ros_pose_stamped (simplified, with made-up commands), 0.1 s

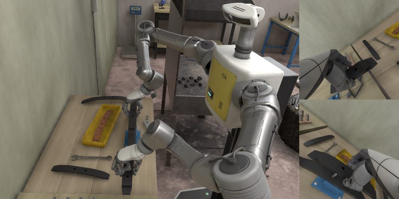R 466 -230 182, 0 0 -100, 98 -17 0, 31, tips 15 26 134, 25 73 135, 7 73 135, -11 73 131. L 545 193 213, 0 0 -100, -98 18 0, 31, tips 14 -25 134, 26 -72 135, 6 -72 135, -11 -46 60. Base. Camera 624 850 939, -19 -83 -52, -98 19 5
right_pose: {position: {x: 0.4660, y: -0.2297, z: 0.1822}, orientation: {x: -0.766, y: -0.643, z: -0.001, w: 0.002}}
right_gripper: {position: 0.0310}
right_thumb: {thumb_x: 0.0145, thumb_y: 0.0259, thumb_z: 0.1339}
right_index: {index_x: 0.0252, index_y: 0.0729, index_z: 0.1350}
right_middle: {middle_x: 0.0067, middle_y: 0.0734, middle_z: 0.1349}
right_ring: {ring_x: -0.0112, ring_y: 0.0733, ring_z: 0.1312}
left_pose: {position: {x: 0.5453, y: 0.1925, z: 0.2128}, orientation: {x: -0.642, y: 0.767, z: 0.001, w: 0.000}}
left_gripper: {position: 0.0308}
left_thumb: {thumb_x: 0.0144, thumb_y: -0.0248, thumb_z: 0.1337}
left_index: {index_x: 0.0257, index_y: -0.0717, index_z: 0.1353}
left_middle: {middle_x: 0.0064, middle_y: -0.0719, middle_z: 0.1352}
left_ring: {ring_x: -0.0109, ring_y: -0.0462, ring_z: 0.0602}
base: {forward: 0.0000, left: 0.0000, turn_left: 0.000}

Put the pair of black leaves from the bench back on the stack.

right_pose: {position: {x: 0.4654, y: -0.2286, z: 0.1804}, orientation: {x: -0.766, y: -0.642, z: -0.001, w: 0.000}}
right_gripper: {position: 0.0165}
right_thumb: {thumb_x: 0.0185, thumb_y: 0.0689, thumb_z: 0.1159}
right_index: {index_x: 0.0226, index_y: 0.0491, index_z: 0.1258}
right_middle: {middle_x: 0.0062, middle_y: 0.0605, middle_z: 0.1300}
right_ring: {ring_x: -0.0111, ring_y: 0.0664, ring_z: 0.1294}
left_pose: {position: {x: 0.5445, y: 0.1925, z: 0.2152}, orientation: {x: -0.642, y: 0.767, z: 0.000, w: 0.000}}
left_gripper: {position: 0.0159}
left_thumb: {thumb_x: 0.0084, thumb_y: -0.0679, thumb_z: 0.1157}
left_index: {index_x: 0.0229, index_y: -0.0512, index_z: 0.1282}
left_middle: {middle_x: 0.0062, middle_y: -0.0516, middle_z: 0.1258}
left_ring: {ring_x: -0.0109, ring_y: -0.0465, ring_z: 0.0609}
base: {forward: 0.0000, left: -0.0001, turn_left: 0.000}
